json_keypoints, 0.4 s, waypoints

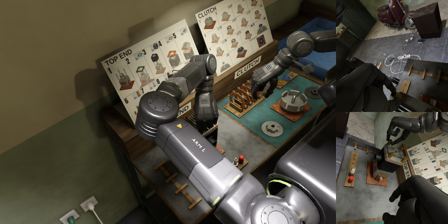R 341 -233 1090, 0 0 -100, 49 87 0, 13, tips 15 27 124, 15 67 125, 6 43 74, -10 40 66, -22 40 59. L 385 39 1083, -1 1 -100, 77 -64 -1, 5, tips 16 -33 124, 15 -60 126, 7 -45 63, -10 -43 56, -22 -42 51. Base. Camera -42 435 1787, 58 -37 -72, -62 -78 -10
{"right": {"points": [341.1, -233.3, 1210.5, 332.9, -247.8, 1090.5, 349.3, -218.9, 1090.5], "thumb": [15.2, 26.9, 124.2], "index": [15.1, 67.0, 125.3], "middle": [5.9, 43.2, 74.0], "ring": [-9.8, 40.2, 65.8], "little": [-21.8, 39.5, 59.2]}, "left": {"points": [386.0, 37.9, 1202.5, 394.9, 30.5, 1082.4, 375.8, 46.5, 1082.6], "thumb": [15.8, -32.8, 124.1], "index": [15.4, -60.4, 125.9], "middle": [6.9, -45.0, 63.1], "ring": [-10.0, -43.0, 56.0], "little": [-22.0, -41.9, 50.7]}, "base": [0.0, 0.0, 0.000]}

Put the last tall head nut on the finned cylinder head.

{"right": {"points": [341.2, -232.8, 1210.6, 333.1, -247.3, 1090.6, 349.4, -218.6, 1090.6], "thumb": [15.3, 27.0, 124.2], "index": [14.6, 66.6, 125.6], "middle": [5.8, 43.5, 74.2], "ring": [-9.9, 40.2, 65.6], "little": [-21.7, 39.5, 59.3]}, "left": {"points": [387.0, 36.9, 1203.1, 400.9, 40.2, 1083.1, 372.8, 32.9, 1083.2], "thumb": [16.8, -30.4, 124.1], "index": [15.0, -63.9, 125.4], "middle": [6.9, -45.5, 64.5], "ring": [-10.1, -43.2, 57.5], "little": [-21.6, -42.0, 50.6]}, "base": [0.1, 0.0, 0.000]}
